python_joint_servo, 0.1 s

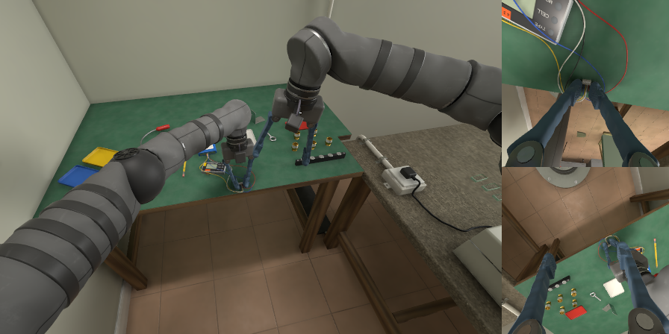R joints 94 37 -84 103 -118 109 -139, 516 -113 239, 2 14 -99, 16 98 14, 110. L joints 74 -5 -85 33 118 -106 82, 618 -9 15, -19 -4 -98, 18 -98 0, 13. Camera 99 -6 628, 70 -5 -72, -7 -100 0
right.servo_j([1.638, 0.646, -1.467, 1.793, -2.057, 1.900, -2.430])
right.gripper.move(0.110)
left.servo_j([1.299, -0.085, -1.479, 0.578, 2.060, -1.857, 1.424])
left.gripper.move(0.013)

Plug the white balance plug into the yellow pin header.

right.servo_j([1.638, 0.645, -1.468, 1.790, -2.057, 1.900, -2.432])
left.servo_j([1.288, -0.089, -1.482, 0.566, 2.049, -1.843, 1.409])
left.gripper.move(0.010)
